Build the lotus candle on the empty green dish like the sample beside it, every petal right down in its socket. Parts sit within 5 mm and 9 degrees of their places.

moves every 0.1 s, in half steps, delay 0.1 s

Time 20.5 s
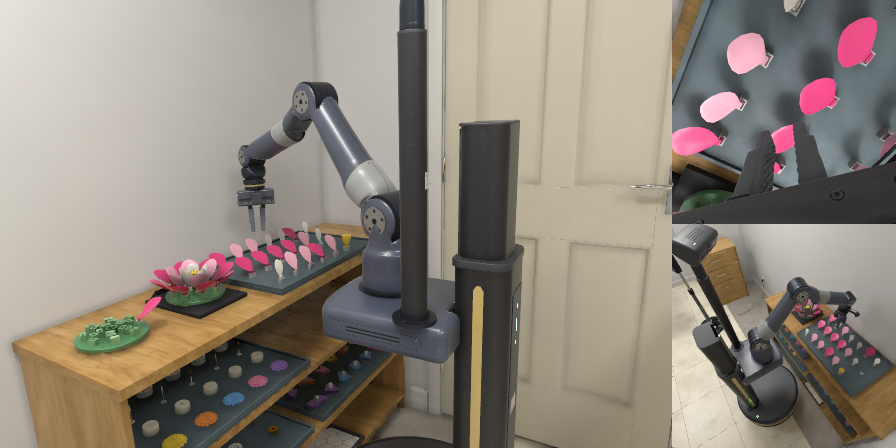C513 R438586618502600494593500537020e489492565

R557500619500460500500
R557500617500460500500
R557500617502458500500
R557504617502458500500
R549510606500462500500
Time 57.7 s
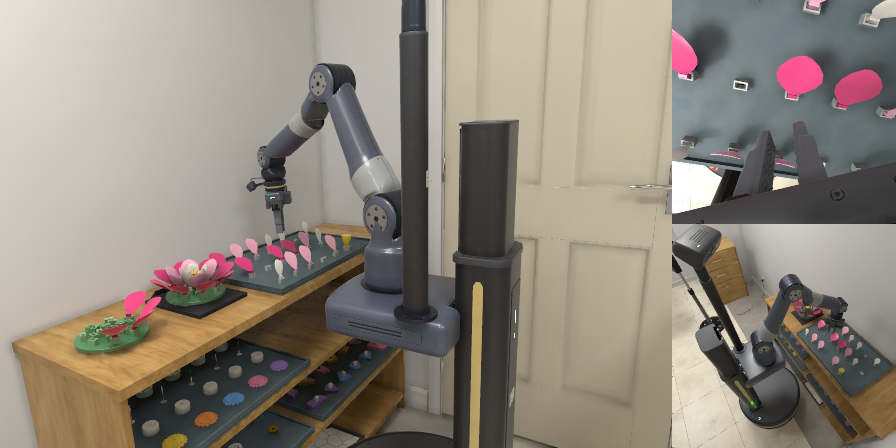C513 R455587610505600499513500599020e500481560

R536518561500552498500
R524516539502534498500
R513508518502518500500
R503500506
R500498500
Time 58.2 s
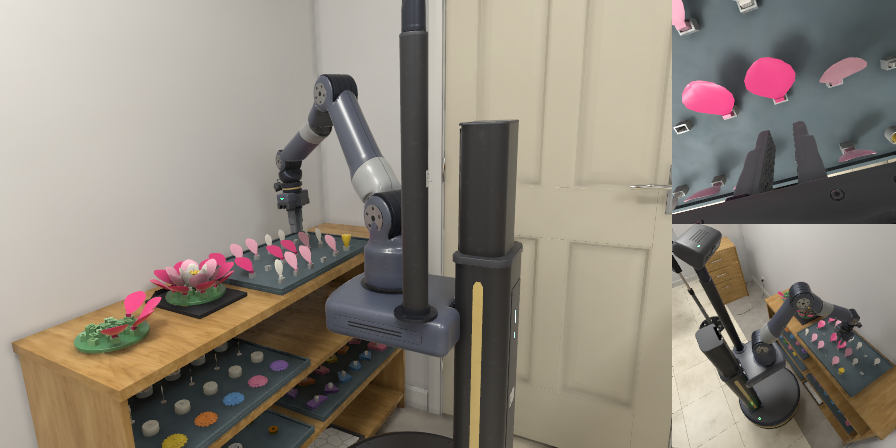C513 R464592626505600496554500584020e502486570

hold
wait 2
R500500498
R499500496
hold
hold
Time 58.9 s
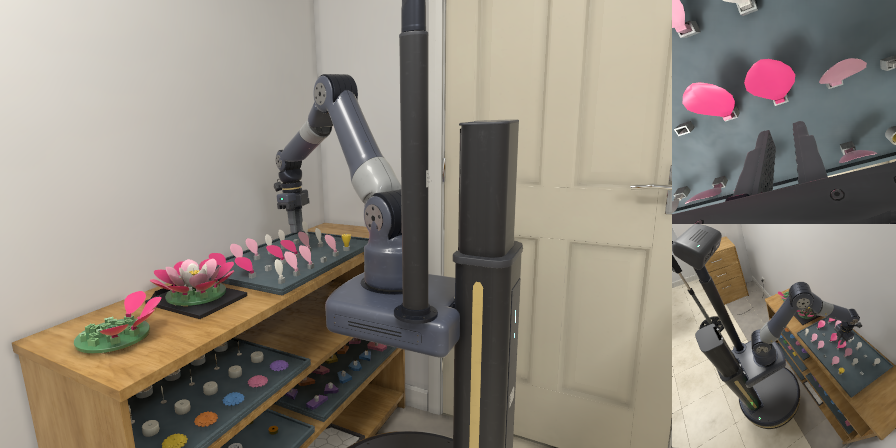C513 R464592625505600497554500584020e501486570

hold
R500524498500498498500
R500550498500496498500
R500566498
R502564500500498500500
R502554500
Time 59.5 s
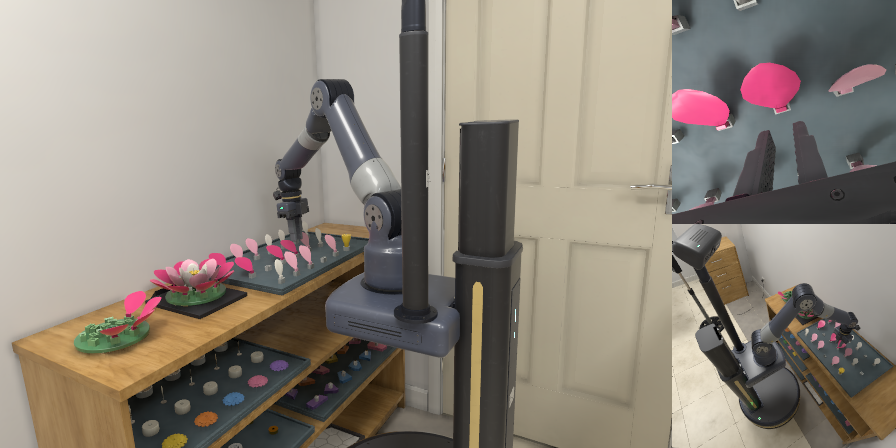C513 R464601625506600496553500585020e499490574

R502538500
R502520498
R500510498500500500489
hold
hold
